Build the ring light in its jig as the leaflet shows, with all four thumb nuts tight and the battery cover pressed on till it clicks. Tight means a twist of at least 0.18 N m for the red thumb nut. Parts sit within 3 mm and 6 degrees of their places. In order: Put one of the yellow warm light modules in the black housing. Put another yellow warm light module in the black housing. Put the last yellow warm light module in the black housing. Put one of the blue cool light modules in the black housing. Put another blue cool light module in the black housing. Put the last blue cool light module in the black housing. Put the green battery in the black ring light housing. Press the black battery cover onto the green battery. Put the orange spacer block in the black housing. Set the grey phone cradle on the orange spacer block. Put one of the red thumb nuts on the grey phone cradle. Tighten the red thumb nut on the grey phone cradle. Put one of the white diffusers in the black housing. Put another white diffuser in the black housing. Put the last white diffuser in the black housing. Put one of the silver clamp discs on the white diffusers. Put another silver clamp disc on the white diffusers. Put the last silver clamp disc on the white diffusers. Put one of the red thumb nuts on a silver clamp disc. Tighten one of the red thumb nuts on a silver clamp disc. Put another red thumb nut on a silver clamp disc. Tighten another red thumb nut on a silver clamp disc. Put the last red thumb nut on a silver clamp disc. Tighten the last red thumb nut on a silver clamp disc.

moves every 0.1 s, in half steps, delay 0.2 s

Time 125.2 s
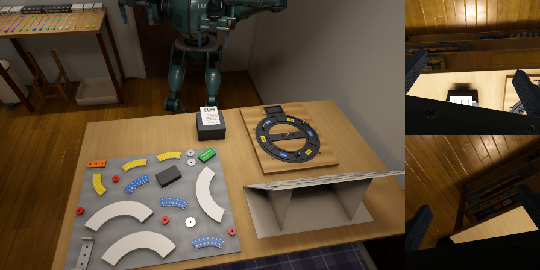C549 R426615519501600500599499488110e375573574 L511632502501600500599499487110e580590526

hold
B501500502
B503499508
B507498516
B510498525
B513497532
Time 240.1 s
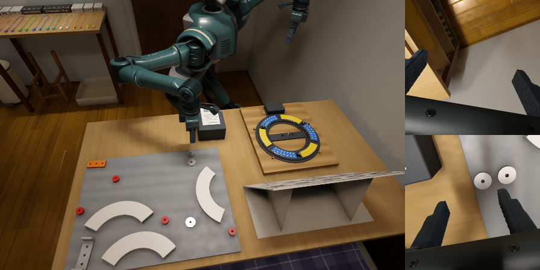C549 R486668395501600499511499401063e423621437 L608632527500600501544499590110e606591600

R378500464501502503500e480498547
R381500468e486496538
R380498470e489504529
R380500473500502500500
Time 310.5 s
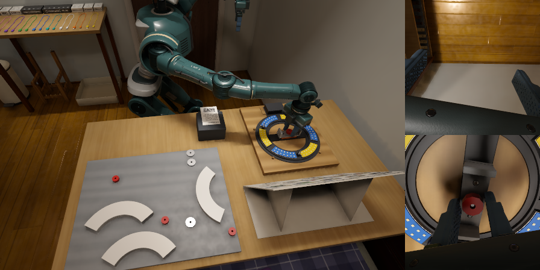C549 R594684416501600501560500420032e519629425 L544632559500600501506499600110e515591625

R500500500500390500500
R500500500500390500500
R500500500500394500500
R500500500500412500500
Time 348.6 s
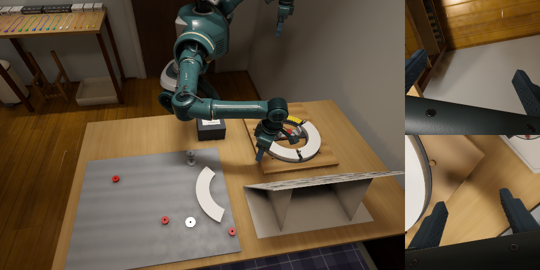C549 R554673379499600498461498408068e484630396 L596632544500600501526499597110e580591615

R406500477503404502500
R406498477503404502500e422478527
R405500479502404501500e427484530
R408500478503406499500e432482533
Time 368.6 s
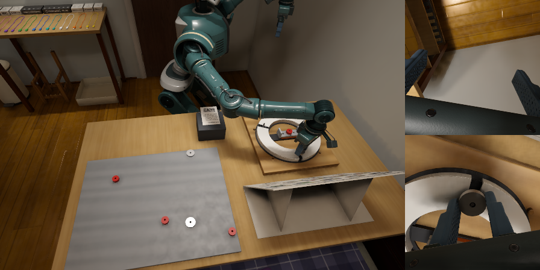C549 R598681388501600501422502437033e526636406 L596632544500600501526499597110e580592615

R500510500
R500510500
R500510500
hold
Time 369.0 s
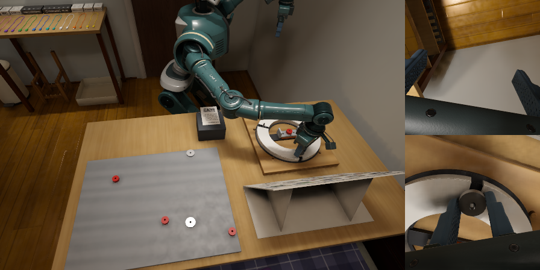C549 R598684388501600501422502437033e525637406 L596632544500600501526499597110e580592615

hold
hold
R500502500500500500521
hold
R500502500
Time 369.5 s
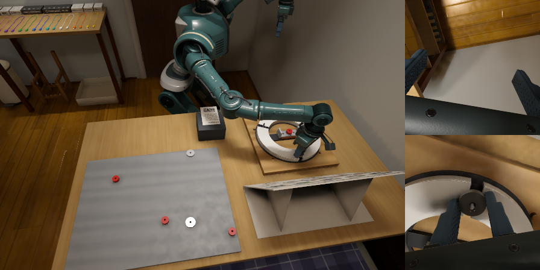C549 R598684388501600501422502438033e525637406 L596632544500600501526499597110e580592615

hold
hold
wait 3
R500496500
R500486500
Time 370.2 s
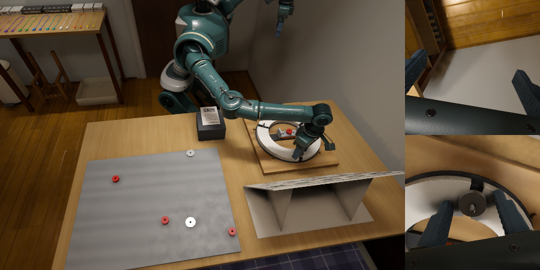C549 R598685388501600501422502438054e525637406 L596632544500600501526499597110e580592615

R498466499
R498442499
R486440496498502499500
R469456490498504499500
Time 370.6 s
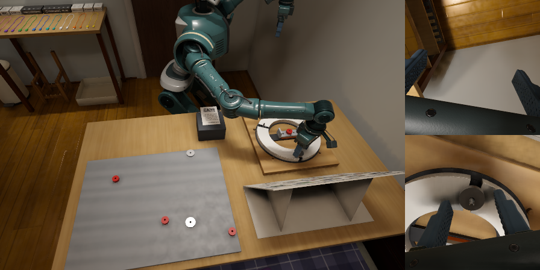C549 R598679388501600501422502437054e525636406 L596632544500600501526499597110e580592615

R440474479498508499500
R412488467498512499500
R394498458497514498500
R388502454497514498500
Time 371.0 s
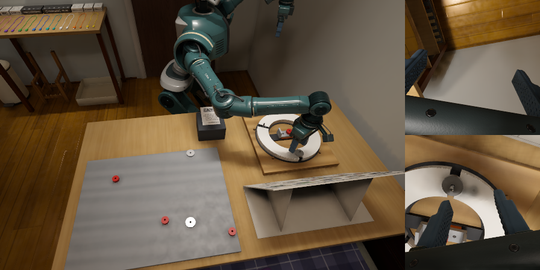C549 R588671384502600499419501441054e518632402 L596632544500600501526499597110e580592615

R385500447498516499500
R387500444498516499500
R390500441497516498500
R391500437497516498500
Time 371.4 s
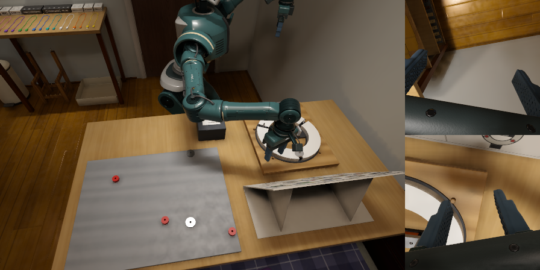C549 R563670373504600496413501451054e494632397 L596632544500600501526499597110e580592615

R390500431498516499500
R392500431497516501500
R396498428496516500500
R398498425496516500500
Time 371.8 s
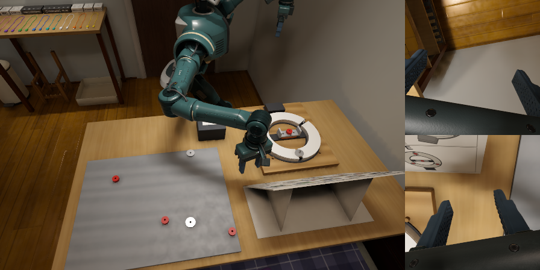C549 R539670358504600493407502462054e473627398 L596632544500600501526499597110e580592615

R400500422496514500500
R403500421496514500500
R403502418496516500500
R406506416496516500500
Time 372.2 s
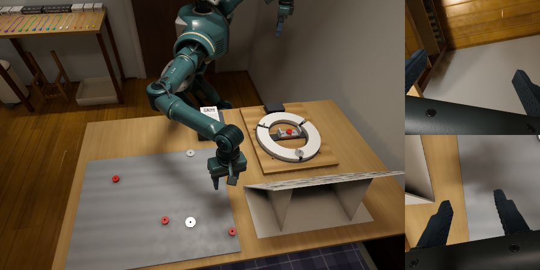C549 R517670341504599490404501473054e463623401 L596632544500600501526499597110e580592615

R415520421496512500500
R431538433497508501500
R451540450497504501500
R476530471497502501500
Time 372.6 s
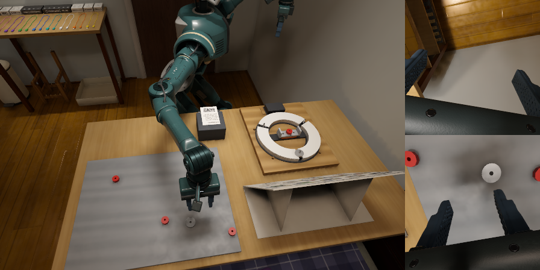C549 R497673323504599487401501483054e465623400 L596632544500600501526499597110e580592615

R491516488
R498506496
hold
hold
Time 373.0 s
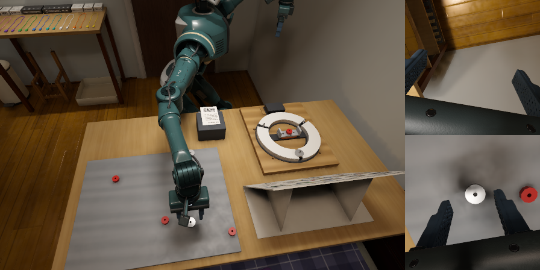C549 R491679318503599486401501485054e471626398 L596632544500600501526499597110e580592615

hold
R500506500500500500494
R500514500
R500530504
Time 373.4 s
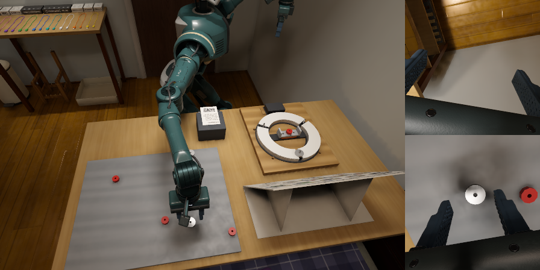C549 R492679318503599486401501485054e471626398 L596632544500600501526499597110e580592615

R497544508
R496548507
R498544503
R500534500
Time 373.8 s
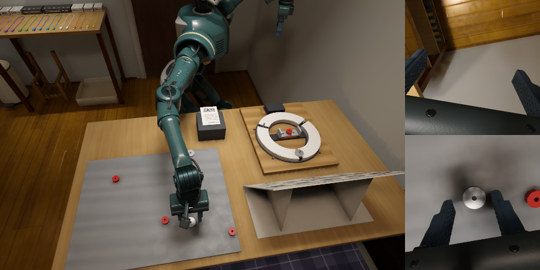C549 R491687319503599486401501485048e469626399 L596632544500600501526499597110e580592615

R500518500
R500508500
hold
hold
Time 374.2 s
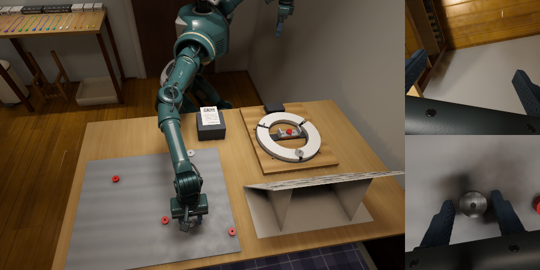C549 R491693319503599486401501485048e470627399 L596632544500600501526499597110e580592615

hold
R500498500500500500460
R500498500500500500460
R500500500500500500460
R500500500500500500465
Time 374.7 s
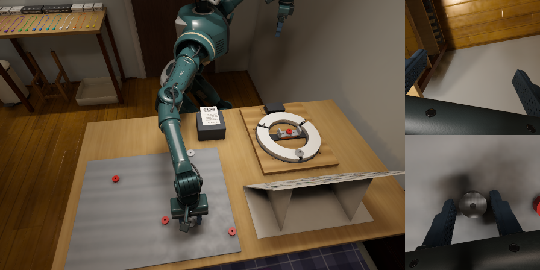C549 R491693319503599486401501485040e470627399 L596632544500600501526499597110e580592615

hold
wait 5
R500496500
R500488500
R501468503
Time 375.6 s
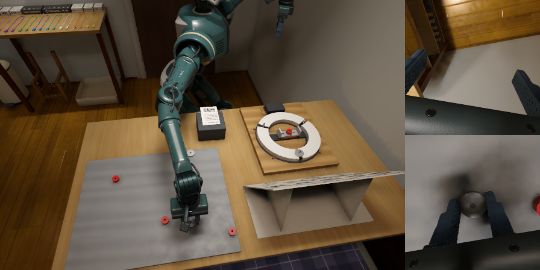C549 R491693319503599486401501485033e470627399 L596632544500600501526499597110e580592615

R502442504
R513428513500498500500
R530428528500494500500e471488505
R551446546500488500500
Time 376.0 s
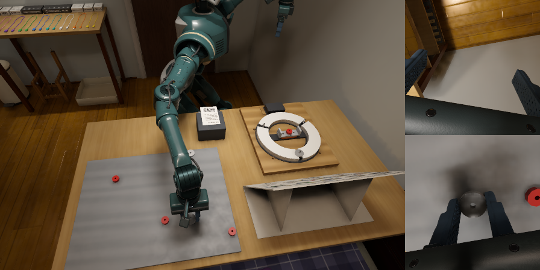C549 R492683320503599486401501485033e468625399 L596632544500600501526499597110e580592615

R571472563501484498500
R586490577503482499500
R592498583503482499500
R594502584503480499500
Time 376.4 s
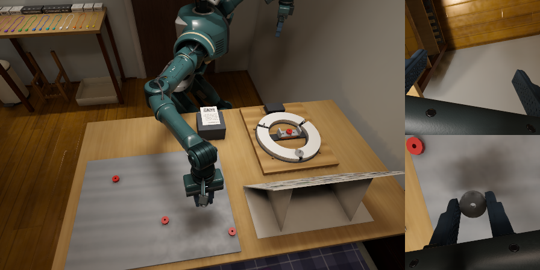C549 R504673331505599485403501475033e461622402 L596632544500600501526499597110e580591615

R595502583503480499500
R595502583500480500500
R595502585500480500500
R594502584503480499500
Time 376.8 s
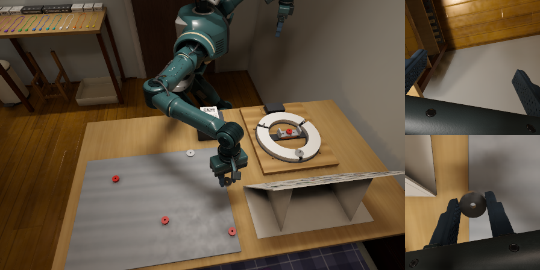C549 R525673350507599487408501461033e460621402 L596632544500600501526499597110e580591615

R595502583503480499500
R595500583500482500500
R593500581500482500500
R593500581500480500500
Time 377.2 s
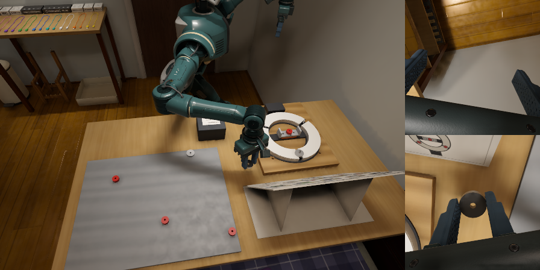C549 R546673368508599488415501448033e468625399 L596632544500600501526499597110e580591615

R595500583501480498500e577520489
R594500584501480498500
R593498581500480500500
R593500581500480500500
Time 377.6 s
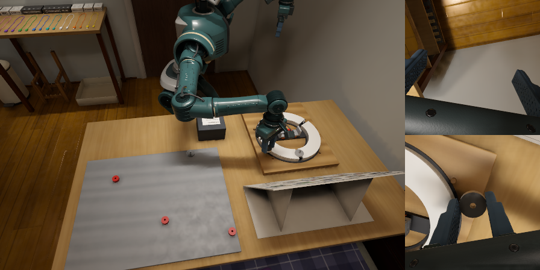C549 R566673387510599490424502436033e484631397 L596632544500600501526499597110e580591615

R593500581500482500500
R592500583500482500500
R594500584499480497500
R591500580499482497500
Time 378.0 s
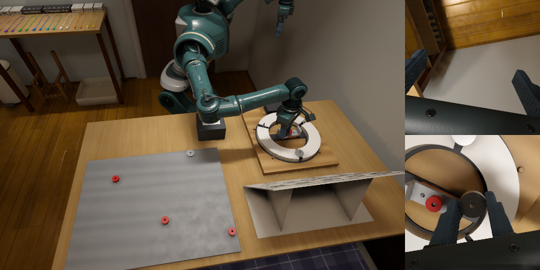C549 R587673406511599492434501425033e505635398 L596632544500600501526499597110e580591615

R591498580500482500500
R584500573500484500500
R570502562498490499500
R550506545499494497500
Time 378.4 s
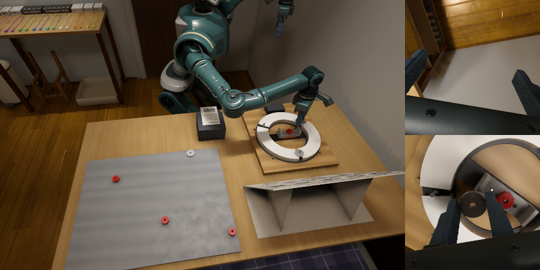C549 R607673424512599494445501416033e527637407 L596632544500600501526499597110e580591615

R527514524
R511512509
R503506502
hold
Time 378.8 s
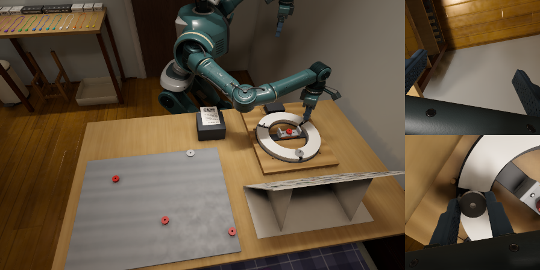C549 R616675433513599494448501414033e538637415 L596632544500600501526499597110e580591615

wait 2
R498502499
R498506499
R498510499
R498510499
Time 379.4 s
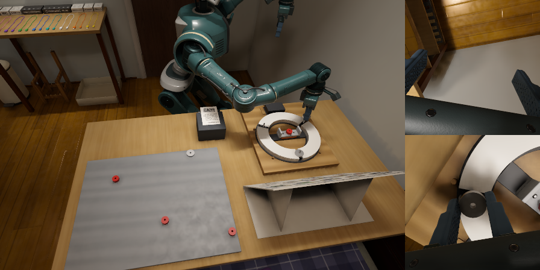C549 R616676433513599494448502414033e538637415 L596632544500600501526499597110e580591615

R499510497501500503500
R499508497
R500508500
R500510500
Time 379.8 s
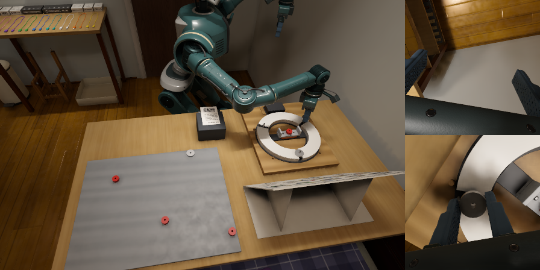C549 R616678432512599494448501414033e538638415 L596632544500600501526499597110e580591615

R500510500
R500510500
R500510500
R500510500
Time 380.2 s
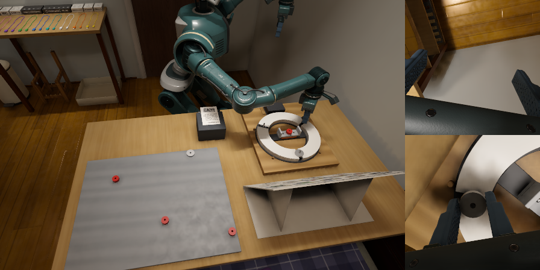C549 R616680432512599494448501414033e538639415 L596632544500600501526499597110e580591615

R500510500
R500510500
R500510500
R500508500
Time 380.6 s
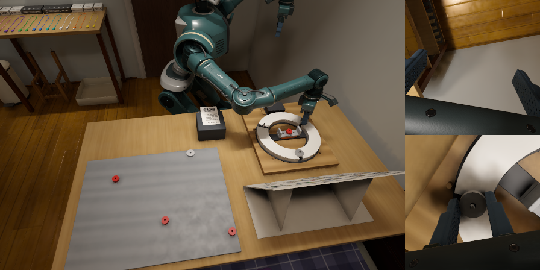C549 R616683432512599494448501414033e538640415 L596632544500600501526499597110e580591615

R500506500
hold
hold
R500502500500500500521
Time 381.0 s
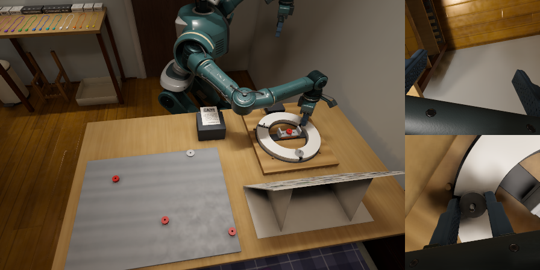C549 R616684432512599494448501414033e538641415 L596632544500600501526499597110e580591615

hold
hold
hold
R499500502
hold
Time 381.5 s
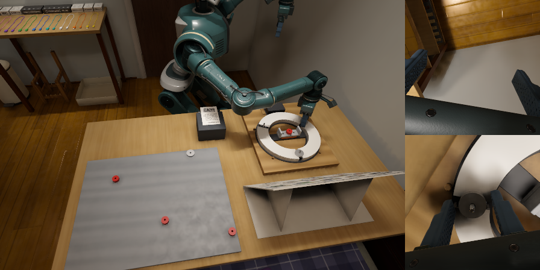C549 R616684432512599494448501414051e537641415 L596632544500600501526499597110e580591615

hold
hold
R500496500
R500488500
R500468500
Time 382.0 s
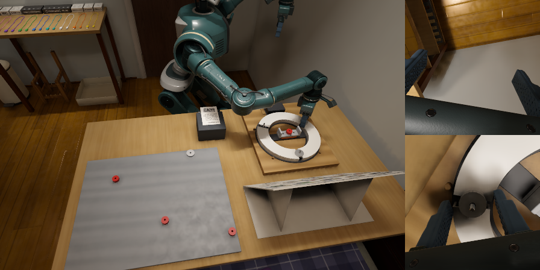C549 R616684432512599494448501414054e537641415 L596632544500600501526499597110e580591615

R498446499
R490440496500502500500
R475452491
R450470483501504503500
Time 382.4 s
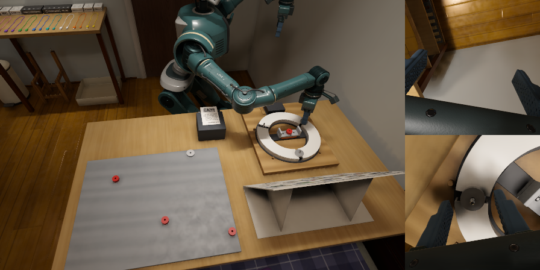C549 R616677432512599494448501414054e538638415 L596632544500600501526499597110e580591615

R422488475502506504500
R400498468502508504500
R388502464501510503500
R384502463502510504500
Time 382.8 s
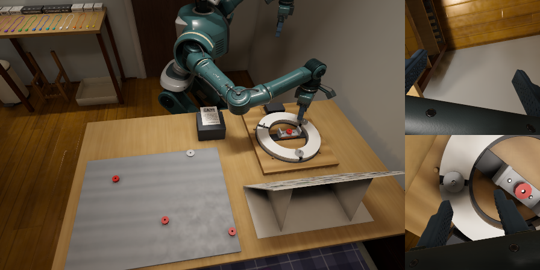C549 R605670429511599494446501416054e530636409 L596632544500600501526499597110e580591615

R383502465502510504500
R381502464502510504500
R384502463502510504500
R382500462504510505500
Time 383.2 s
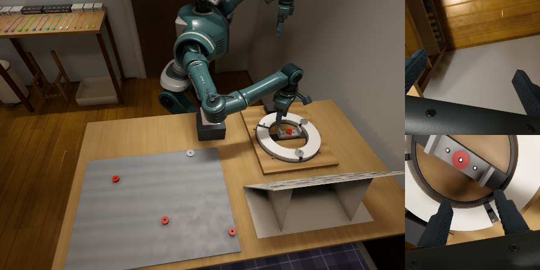C549 R580670420509599494440501420054e506635399 L596632544500600501526499597110e580591615

R381500464504510505500
R381500464502510504500
R384500463503510502500
R384502463503510502500e374458547
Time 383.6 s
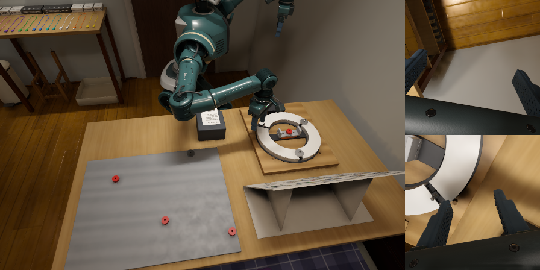C549 R554670412506600495434501425054e478629397 L596632544500600501526499597110e580591615

R383502465502510504500
R385500466502510504500
R383500465504510505500
R383504465505508503500
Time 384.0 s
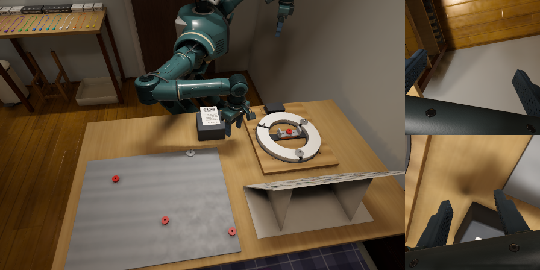C549 R528670404505600496428501430054e450619407 L596632544500600501526499597110e580591616

R387512465503508502500e427490575
R397524469503508502500e443498566
R415538473e462498549
R439538481501502503500e478500531
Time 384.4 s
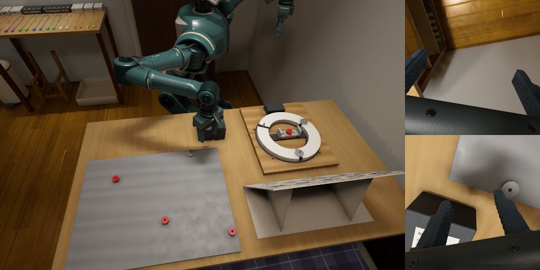C549 R502671395502600498424501435054e431613424 L596632544500600501526499597110e580591615

R469526490501502503500
R486514496
hold
hold
